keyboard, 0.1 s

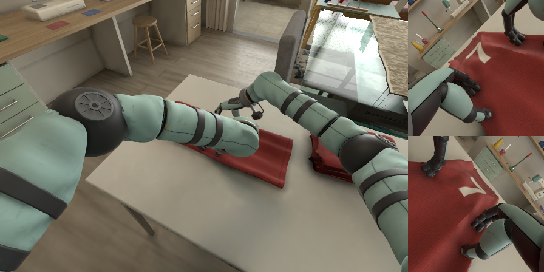R 97 488 476, 0 100 0, -93 0 37, 37, tips 12 15 105, 18 64 106, 4 64 105. L 35 489 347, 8 99 11, 81 -1 -59, 37, tips 13 -14 105, 18 -64 105, 4 -64 105. Base. Head -8 38. Camera 506, 2 77 64, 100 -3 0

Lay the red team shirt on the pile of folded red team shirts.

L> middle 0 0 1
